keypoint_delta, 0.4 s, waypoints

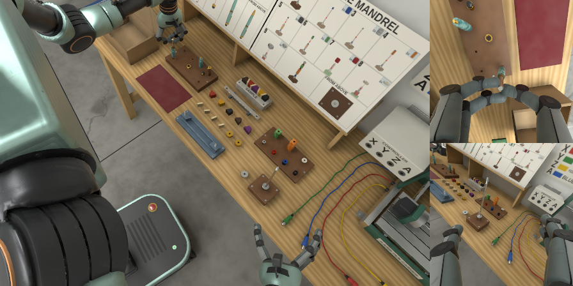R 209 732 115, 34 36 87, 90 -39 -19, 126, tips 0 -75 146, 12 74 147, -12 74 147. L -129 819 828, -2 100 3, -88 -1 -47, 0, tips 0 8 131, 12 -10 132, -12 1 128. Base. Camera 927, 4 90 44, 100 -4 0

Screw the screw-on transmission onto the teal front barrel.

R500500501500500499500500499 L499496500502501495498501501t500487492i500520484m500505495 B500500500
